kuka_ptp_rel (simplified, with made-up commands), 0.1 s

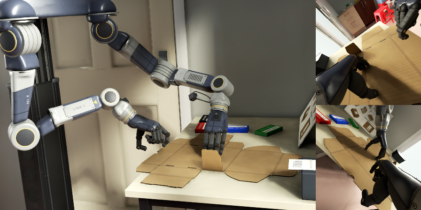R joints -8 -2 -46 101 -26 -61 35, 353 81 33, 14 6 -99, 90 40 15, 35, tips 15 12 111, 16 82 112, 6 44 74, -10 40 66, -22 39 59. L joints 39 50 -70 56 84 -71 -70, 526 166 16, -9 -3 -100, -25 97 -1, 75, tips 15 0 124, 21 -91 126, 4 -89 123, -12 -93 122, -27 -92 108. Torso joints 589. Base. Camera 1125 -1115 498, -52 83 -21, 85 51 -7

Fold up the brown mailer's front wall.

R: PTP_REL {A1 -0.18, A2 0.13, A3 -0.21, A4 -0.23, A5 -0.26, A6 -0.25, A7 0.55}
R: GRIP(35.6)
L: GRIP(73.1)
